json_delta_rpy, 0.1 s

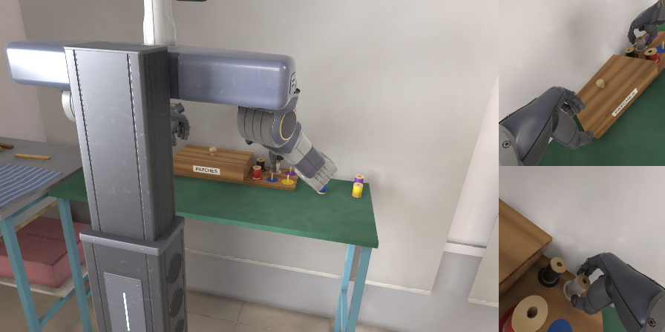R 710 -139 46, 27 0 -96, 96 1 27, 38, tips 15 20 124, 24 73 125, 7 72 125, -10 41 59, -22 40 53. L 562 213 163, 11 0 -99, -97 24 -10, 45, tips 15 -16 125, 20 -77 125, 4 -76 125, -12 -77 121, -27 -79 109. Base. Camera -645 -347 631, 89 21 -40, 24 -97 4

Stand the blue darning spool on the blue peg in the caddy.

{"right": {"position": {"x": 0.0, "y": -0.1, "z": 0.4}, "ring": {"ring_x": -0.5, "ring_y": 0.7, "ring_z": 1.3}}}
